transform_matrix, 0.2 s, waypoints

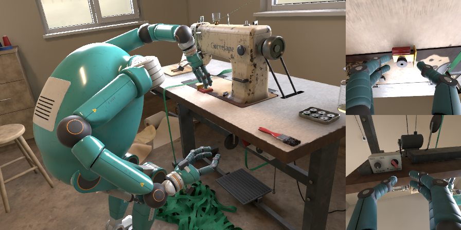R 94 -487 669, 97 -19 14, 19 98 0, 26, tips 0 -22 145, 12 21 147, -12 21 147. L 399 -240 807, 32 -14 -94, 47 88 3, 58, tips 0 38 146, 12 -37 147, -12 -37 147. Base. Camera -509 -930 1150, 65 65 -40, 67 -73 -11
right matrix: 0.136 0.193 0.972 0.094 -0.029 0.981 -0.191 -0.487 -0.990 -0.002 0.139 0.669; gripper: 0.026; thumb: 0.000 -0.022 0.145; index: 0.012 0.021 0.147; middle: -0.012 0.021 0.147
left matrix: -0.820 0.474 0.321 0.399 0.454 0.880 -0.140 -0.240 -0.348 0.031 -0.937 0.807; gripper: 0.058; thumb: 0.000 0.038 0.146; index: 0.012 -0.037 0.147; middle: -0.012 -0.037 0.147
base: 0.000 0.000 0.000

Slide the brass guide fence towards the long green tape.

right thumb: 0.000 -0.022 0.146
left matrix: -0.829 0.394 0.397 0.396 0.359 0.919 -0.162 -0.237 -0.429 0.008 -0.903 0.795; gripper: 0.072; thumb: 0.000 0.045 0.146; index: 0.012 -0.044 0.147; middle: -0.012 -0.044 0.147
